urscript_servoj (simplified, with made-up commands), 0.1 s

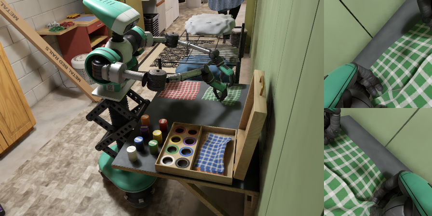R joints 89 3 -96 62 -129 58 -114, 632 92 25, 0 4 -100, 99 13 1, 0, tips 16 41 123, 21 56 125, 4 56 125, -12 51 122, -27 53 109. L joints 80 50 -83 71 84 -41 -2, 660 277 19, 2 -4 -100, -93 38 -3, 29, tips 15 -25 124, 21 -69 125, 4 -69 125, -13 -70 122, -28 -72 109. Torso joints 219. Base. Camera 725 -1252 837, -28 79 -55, 96 28 -8
right: servoj([1.5485, 0.0543, -1.6707, 1.0809, -2.2566, 1.0148, -1.9929])
right: rq_move(255)
right: set_thumb([0.016, 0.041, 0.123])
right: set_index([0.021, 0.056, 0.125])
right: set_middle([0.004, 0.056, 0.125])
right: set_ring([-0.012, 0.051, 0.122])
right: set_little([-0.027, 0.053, 0.109])
left: servoj([1.4043, 0.8763, -1.4405, 1.2439, 1.4659, -0.7166, -0.0341])
left: rq_move(178)
left: set_thumb([0.015, -0.025, 0.124])
left: set_index([0.021, -0.069, 0.125])
left: set_middle([0.004, -0.069, 0.125])
left: set_ring([-0.013, -0.070, 0.122])
left: set_little([-0.028, -0.072, 0.109])
set_torso([0.219])
set_base([0.000, 0.000, 0.0000])

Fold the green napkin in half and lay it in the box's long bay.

right: set_thumb([0.016, 0.047, 0.121])
right: set_index([0.021, 0.051, 0.123])
right: set_middle([0.004, 0.055, 0.124])
left: servoj([1.3979, 0.8729, -1.4402, 1.2380, 1.4653, -0.7099, -0.0370])
